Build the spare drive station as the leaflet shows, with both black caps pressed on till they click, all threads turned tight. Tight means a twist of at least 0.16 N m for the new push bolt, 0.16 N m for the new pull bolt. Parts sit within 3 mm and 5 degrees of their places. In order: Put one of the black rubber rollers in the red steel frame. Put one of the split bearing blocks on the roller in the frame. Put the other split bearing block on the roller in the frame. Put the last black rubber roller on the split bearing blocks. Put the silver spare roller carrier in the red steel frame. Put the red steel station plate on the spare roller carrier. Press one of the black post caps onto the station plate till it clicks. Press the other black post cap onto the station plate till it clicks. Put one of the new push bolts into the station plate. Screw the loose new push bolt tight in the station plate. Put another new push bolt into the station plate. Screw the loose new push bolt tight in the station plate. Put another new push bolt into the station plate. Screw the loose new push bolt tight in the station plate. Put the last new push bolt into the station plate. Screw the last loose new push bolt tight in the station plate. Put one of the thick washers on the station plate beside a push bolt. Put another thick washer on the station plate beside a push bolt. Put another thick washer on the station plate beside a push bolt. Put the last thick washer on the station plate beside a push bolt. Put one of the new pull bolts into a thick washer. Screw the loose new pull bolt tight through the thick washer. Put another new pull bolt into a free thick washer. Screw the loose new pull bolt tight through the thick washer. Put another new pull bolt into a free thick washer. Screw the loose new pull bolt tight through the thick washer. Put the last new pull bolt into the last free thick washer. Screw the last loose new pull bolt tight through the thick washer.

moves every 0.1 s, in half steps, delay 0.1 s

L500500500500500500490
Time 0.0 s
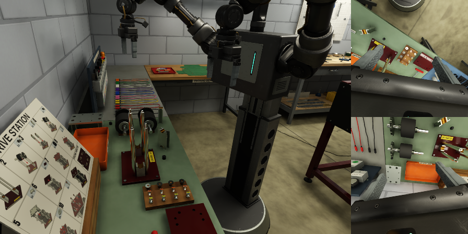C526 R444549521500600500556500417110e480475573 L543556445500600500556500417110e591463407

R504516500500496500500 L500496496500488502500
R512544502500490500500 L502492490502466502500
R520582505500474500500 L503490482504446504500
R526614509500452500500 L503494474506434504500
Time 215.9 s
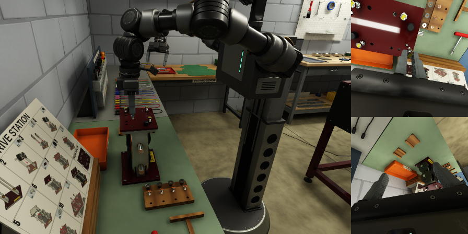C526 R472571573485588455595500469100e515518655 L461581428501600500528500404012e523501414

L471536519500464502500
L490544506
L500534498500496500500
hold
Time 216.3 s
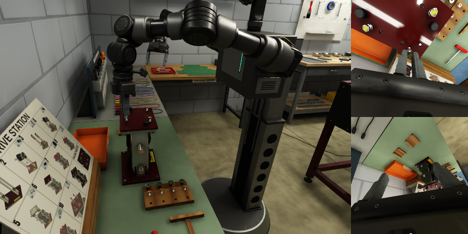C526 R472571573485588455595500469100e515518655 L456588432500600500549500413012e517506423

hold
hold
hold
L500508498
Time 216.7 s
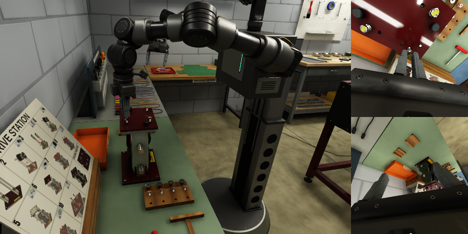C526 R472571573485588455595500469100e515518655 L456588432500600500549500413012e516508422

L500514498
L500518498
L500516500
hold
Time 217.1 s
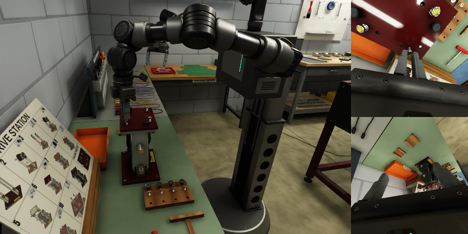C526 R472571573485588455595500469100e515518655 L456591432500600500549500413012e516509422

hold
hold
L500500500500550500500
L500500500500598500500
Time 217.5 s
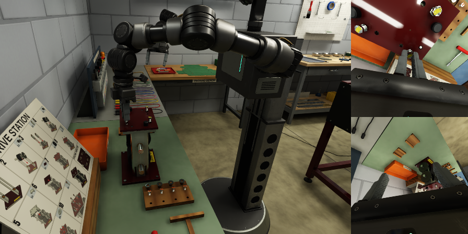C526 R472571573485588455595500469100e515518655 L456592432500600500548500412012e516510422

L500500500500632500500
L500500500500634500500e504486504
L502500500500634500500e502494500
L502500500500632500500e502498498
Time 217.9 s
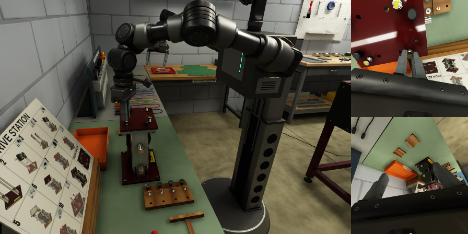C526 R472571573485588455595500469100e515518655 L456592432500600500468500405012e517507423

L502500500500634500500e502498498
L502500500500636500500e500500500
L500500500500636500500e502500498
L500500498500636500500e500500500
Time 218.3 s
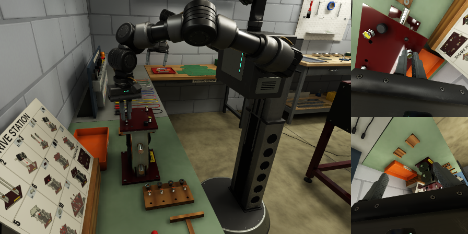C526 R472571573485588455595500469100e515518655 L456592433500600500411500454012e517506423

L500500498500634500500e500500500
L500500498500634500500e502500498
L500500498500634500500e502498498
L500500498500636500500e502498498
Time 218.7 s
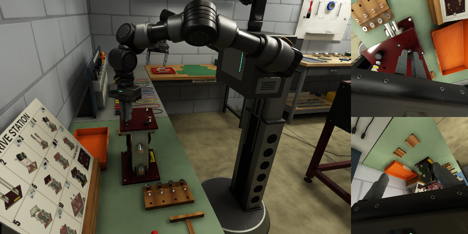C526 R472571573485588455595500469100e515518655 L456592432500600500413500550012e517506423

L500500498500634500500e500500498
L498500498500634500500e500502500
L498500498500636500500e500504498
L498500498500634500500
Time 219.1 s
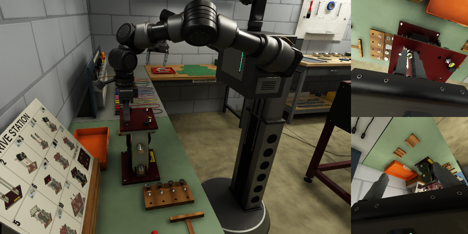C526 R472571573485588455595500469100e515518655 L456592432500600500473500596012e517506422

L498500498500634500500e502498500
L498500498500634500500e500500500
L498500500500634500500e500504498
L498500500500636500500e500502498
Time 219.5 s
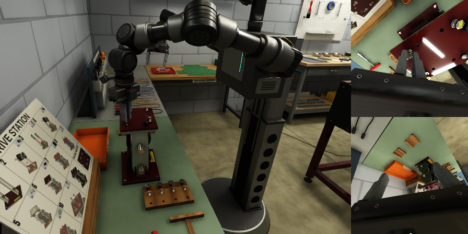C526 R472571573485588455595500469100e515518655 L456592432500600500556500583012e517506423

L498500500500636500500e500502500
L498500500500628500510
L500500500500586500500
hold
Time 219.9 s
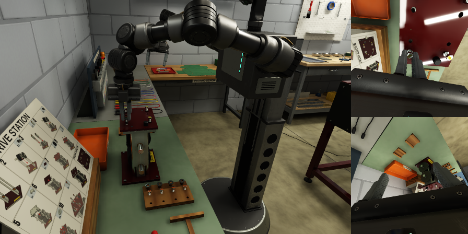C526 R472571573485588455595500469100e515518655 L456592432500600500600500500012e517506423

hold
L500500500500492500500
L500498500500452500500
L500496500500404500500
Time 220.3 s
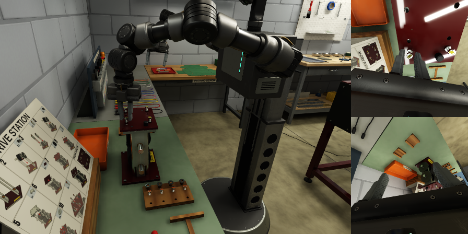C526 R472571573485588455595500469100e515518655 L456592432500600500600500495022e517505423

L500496500502374500500
L502500500500366500500
L502500498500364500500e498514494
L502500500500366500500e500502498
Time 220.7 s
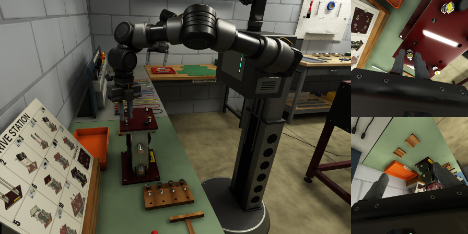C526 R472571573485588455595500469100e515518655 L456592432500600500573500568022e516509421

L500498500500364500500e502496500
L500500502500366500500e500500500
L500500502500366500500e500498502
L500500502500366500500
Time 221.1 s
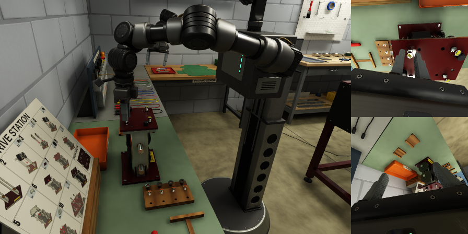C526 R472571573485588455595500469100e515518655 L456591432500600500504500600022e516510421

L500500500500366500500e500502500
L500500500500366500500e500500500
L500500500500366500500e502492502
L500498502500366500500e500498502
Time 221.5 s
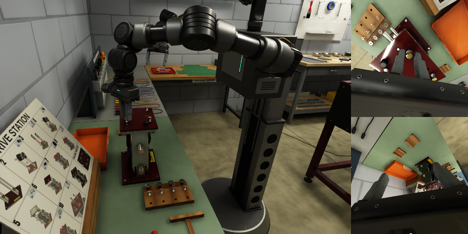C526 R472571573485588455595500469100e515518655 L456592432500600500426500567022e516510421

L500500500500366500500e500500502
L500500500500366500500e498504502
L500500498500366500500e500502500
L500500500500366500500e498502502
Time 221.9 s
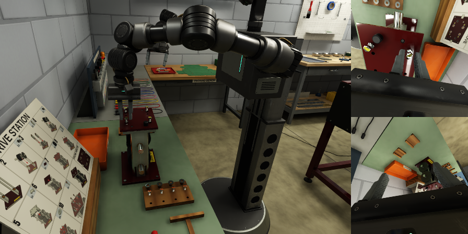C526 R472571573485588455595500469100e515518655 L456592432500600500403500474022e516510421

L500500498500364500500e500500500
L500500500500366500500e500500500
L500500498500366500500e500498502
L500500500502366500500e500500500
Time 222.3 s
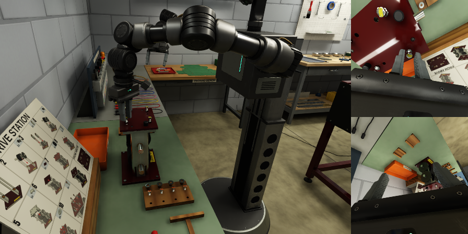C526 R472571573485588455595500469100e515518655 L456592432500600500459500409022e516510421

L500500500502366500500e500502498
L500498500500372500500
L502500498500414500500e498504498
L502502498500462500486
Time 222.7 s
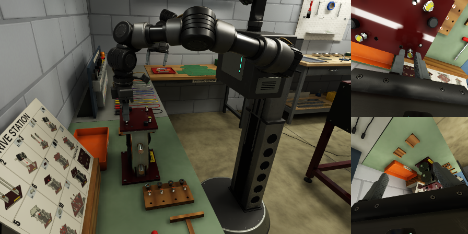C526 R472571573485588455595500469100e515518655 L456591432500600500542500409022e516510421

hold
L500498500500500500500
hold
hold
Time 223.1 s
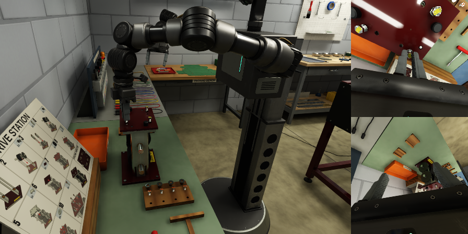C526 R472571573485588455595500469100e515518655 L456592432500600500549500413012e516511421

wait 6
L502498498
hold
hold
L502498500500548500500
L502498500500598500500
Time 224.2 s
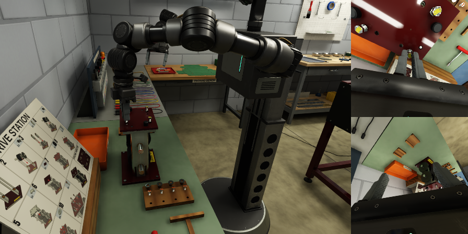C526 R472571573485588455595500469100e515518655 L456592432500600500549500413012e516511421

L502498500500630500500
L502498500500634500500
L502498500500634500500
L502498498500634500500e502490504
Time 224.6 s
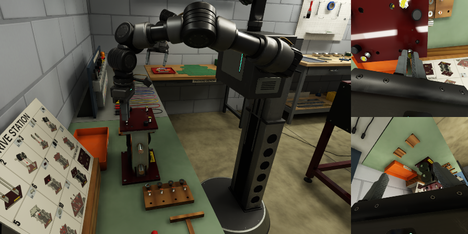C526 R472571573485588455595500469100e515518655 L456592432500600500490500401012e517507422

L502498498498634500500e502498500
L502498498498636500500e500502500
L502498498500634500500e502500498
L502498498500634500500e502502496
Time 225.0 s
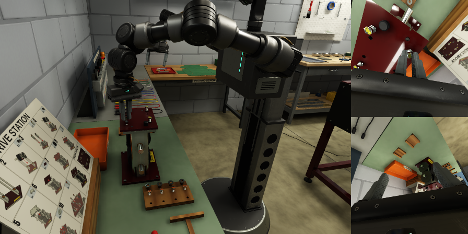C526 R472571573485588455595500469100e515518655 L456592432500600500416500445012e517506423

L502498498500636500500e502502496
L502498498500636502500
L502498498500634502500e500494500
L502498498500634500500e502498498
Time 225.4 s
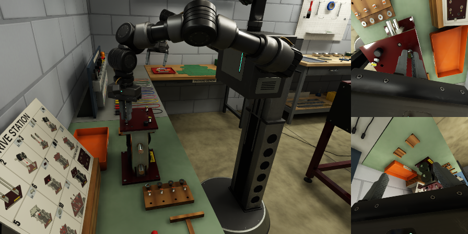C526 R472571573485588455595500469100e515518655 L456592432500600500405500530012e517506422

L500498498500634500500e500504498
L500498498500636500500e500502500
L500498498500636502500e500502498
L500498498500634502500e500500498
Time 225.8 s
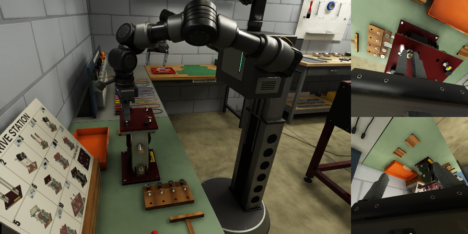C526 R472571573485588455595500469100e515518655 L456592432500600500473500596012e517506422

L500498498500634500500e500500500
L500498498500634500500e500496502
L500498498500636500500e502496500
L500498498500634500500e500498502
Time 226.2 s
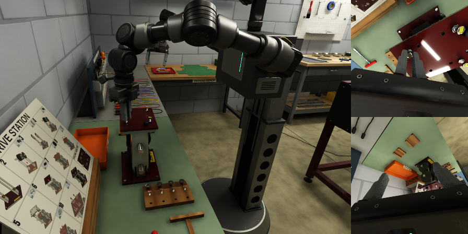C526 R472571573485588455595500469100e515518655 L456592432500600500557500582012e517506422

L500498500500634500500e500502500
L500498500500626500510
L500498500500584500509
L500498500500540500500
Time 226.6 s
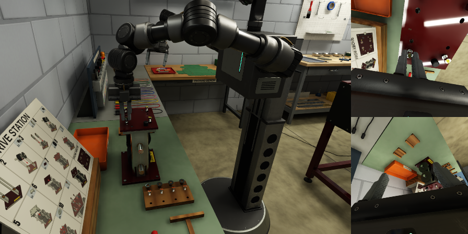C526 R472571573485588455595500469100e515518655 L456592432500600500600500509012e517506422

hold
L500500500500492500500
L500500500500450500500
L502500500500404500500
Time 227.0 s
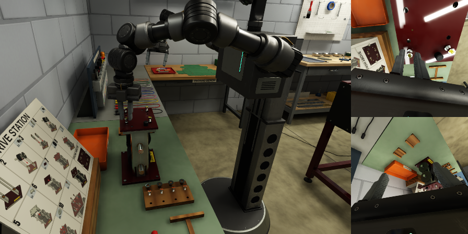C526 R472571573485588455595500469100e515518655 L456592432500600500600500493021e517505423

L502500500500374500500
L502500498500366500500
L500500498500366500500e498514494
L500500500500366500500e500506496
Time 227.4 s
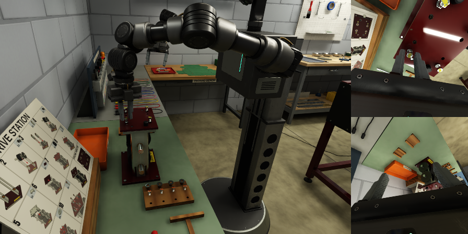C526 R472571573485588455595500469100e515518655 L456592432500600500580500560021e516509421

L502500502500364500500e500498500
L502500502500364500500e500498500
L502500500500366500500e500498500
L500500500500366500500e498502502
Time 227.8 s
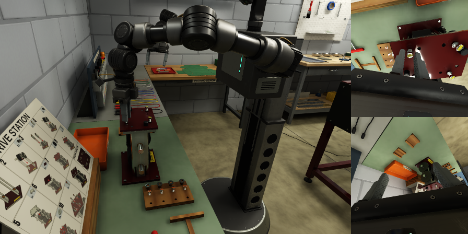C526 R472571573485588455595500469100e515518655 L456592432500600500515500599021e516510421

L500500502500366500500e500502500
L498500502500366500500e500500502
L500498500500366500500e500496502
L500500500500366500500e500500500
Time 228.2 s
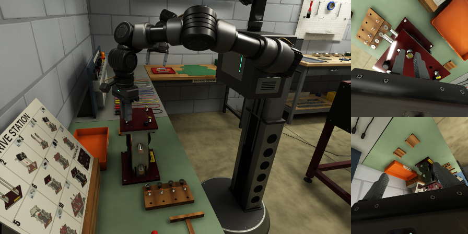C526 R472571573485588455595500469100e515518655 L456592432500600500425500567021e516510421

L500500500500366500500e500502500
L500500500500366500500e498502502
L500500498500364500500e500496502
L500500500500364500500e500498502
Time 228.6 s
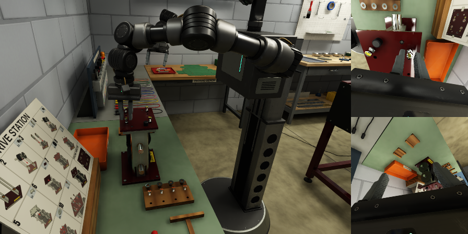C526 R472571573485588455595500469100e515518655 L456592432500600500400500496021e516510421

L500500500500366500500e500500502
L500498500500364500500e498504502
L500498498500364500500e498504500
L500500500500366500500e500500500
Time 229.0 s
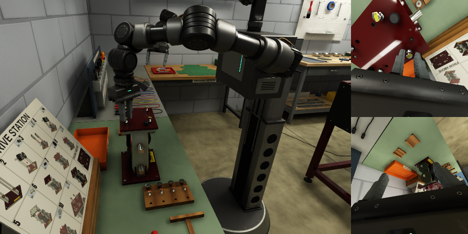C526 R472571573485588455595500469100e515518655 L456592432500600500449500414021e516510421

L500502498500366500500
L500500500500374500500e502502498
L502500498502414500500
L502498500500460500487
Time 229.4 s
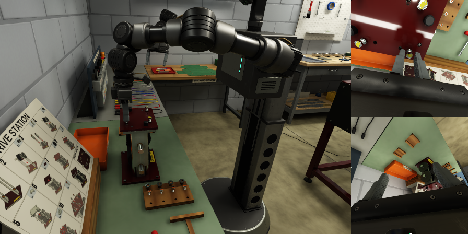C526 R472571573485588455595500469100e515518655 L456592432500600500533500406021e516511421

L502500500500492500500
L500500500
hold
hold
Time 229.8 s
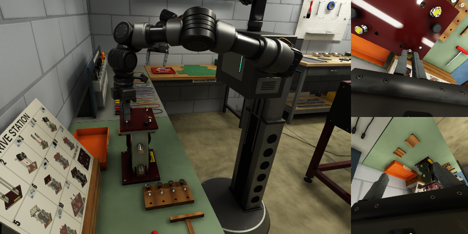C526 R472571573485588455595500469100e515518655 L456592432500600500549500413012e516511421

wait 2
L500500500500550500500
L500500500500598500500e504478508
L500500500500632500500
L500500500500634500500
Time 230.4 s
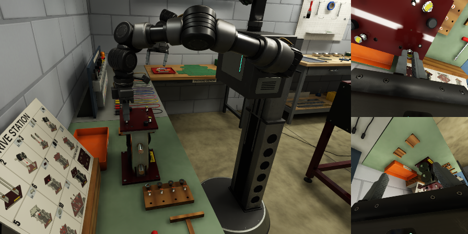C526 R472571573485588455595500469100e515518655 L456592432500600500523500403012e516509421

L500500500500634500500e502490504
L500500500500634500500e500500500
L500500500500636500500e500502498
L500500500500636500500e500502500
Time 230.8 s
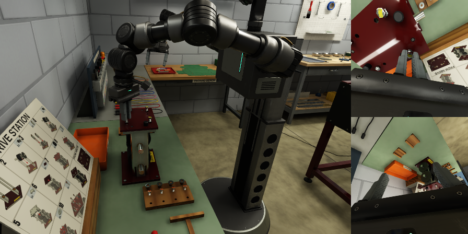C526 R472571573485588455595500469100e515518655 L456592432500600500440500420012e517506422

L500500500500636500500e500500502
L500500500500634500500e502502498
L502500500500634500500e502500496
L502500500500634500500
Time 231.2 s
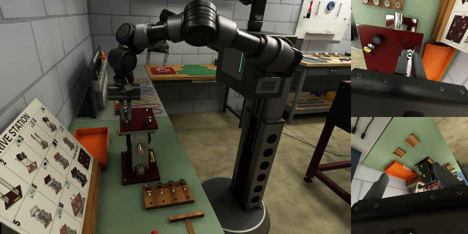C526 R472571573485588455595500469100e515518655 L456592432500600500400500497012e517506423

L502500500500636500500e502498498
L502500500500634500500e500500500
L502500500500634500500e500504496
L502500500500636500500e500500498
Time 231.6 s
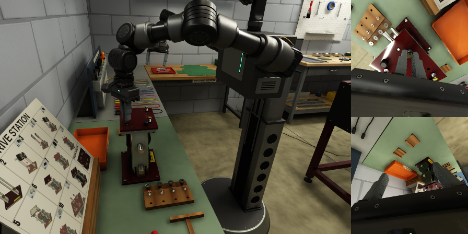C526 R472571573485588455595500469100e515518655 L456592432500600500434500575012e517506422

L502500498500636500500e500504496
L502500498500634500500e500502498
L500500498500636500500e500502498
L500500498500636500500
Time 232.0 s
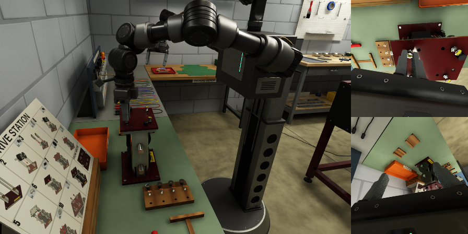C526 R472571573485588455595500469100e515518655 L456592432500600500516500599012e517506422

L500500498500634500500e500498502
L500500498500634500500e500500500
L500500498500636500500e498506498
L500500498500626500510
